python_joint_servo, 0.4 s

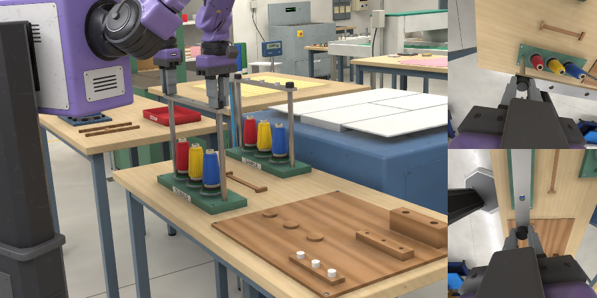R joints 149 36 27 128 -43 -62 -3, 393 -197 280, 0 0 -100, 96 -27 0, 24. L joints 119 21 53 91 -39 -79 55, 523 85 280, 0 0 -100, -39 -92 0, 25. Torso joints 839. Base. Camera -784 -1088 534, 77 58 -25, 59 -81 -6
right.servo_j([2.606, 0.636, 0.464, 2.242, -0.749, -1.075, -0.048])
right.gripper.move(0.024)
left.servo_j([2.078, 0.364, 0.929, 1.587, -0.673, -1.380, 0.953])
left.gripper.move(0.025)
torso.move(0.839)
base.move(0.000, 0.000, 0.000)

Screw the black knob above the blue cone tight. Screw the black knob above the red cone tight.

right.servo_j([2.726, 0.370, 0.310, 2.236, -0.495, -0.845, 0.760])
right.gripper.move(0.000)
left.servo_j([1.915, 0.452, 1.146, 1.586, -0.797, -1.558, -0.006])
left.gripper.move(0.000)
torso.move(0.838)
